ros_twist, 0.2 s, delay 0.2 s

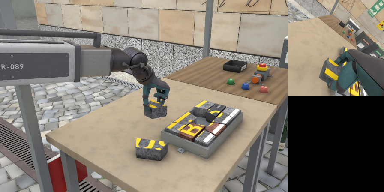R 661 -227 112, -1 2 -100, 97 -26 -1, 51, tips 15 14 122, 23 79 123, 6 79 123, -8 28 64, -17 31 57. Base. Camera -90 -652 533, 77 48 -41, 52 -85 -2

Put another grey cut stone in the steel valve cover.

twist: {linear: {x: 0.171, y: -0.154, z: -0.001}, angular: {x: 0.03, y: 0.02, z: -1.81}}
gripper: {position: 0.036}
thumb: {thumb_x: 0.000, thumb_y: 0.000, thumb_z: 0.000}
index: {index_x: 0.000, index_y: 0.000, index_z: 0.000}
middle: {middle_x: 0.000, middle_y: 0.000, middle_z: 0.000}
ring: {ring_x: 0.000, ring_y: 0.000, ring_z: 0.000}
little: {little_x: 0.000, little_y: 0.000, little_z: 0.000}
cmd_vel: {linear: {x: 0.000, y: 0.000}, angular: {z: 0.00}}
